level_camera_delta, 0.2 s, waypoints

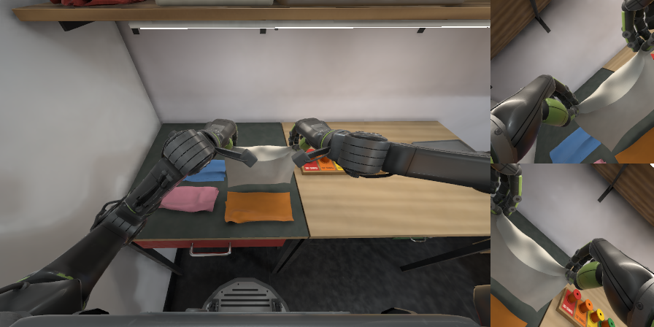R 148 351 379, -10 91 40, -23 -41 88, 0, tips 15 42 123, 21 56 125, 4 56 125, -13 50 122, -28 53 109. L -42 352 376, 9 92 38, -22 39 -89, 0, tips 15 -43 122, 21 -56 125, 4 -56 124, -13 -53 122, -28 -55 109. Base. Head 0 49. Camera 1415, 0 75 66, 100 0 0

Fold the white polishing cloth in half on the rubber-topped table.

R500502502500500500500t501511496i499492497m501497499r500500500 L500502502501500500500t501492497i500506498m500501500r500500500l500500500 B500500500
